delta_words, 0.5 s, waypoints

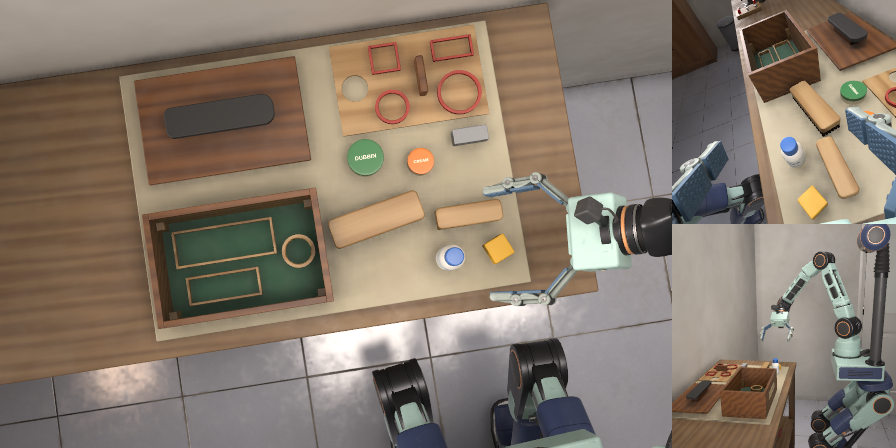R 227 1221 68, -82 58 -6, -4 5 100, 133. Base. Camera 1406, 1 100 8, 100 -1 0

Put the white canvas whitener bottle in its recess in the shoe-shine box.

R left 31 down 54 near 15 tipaway 2 cw 4 tipright 8 close 72 B500500500
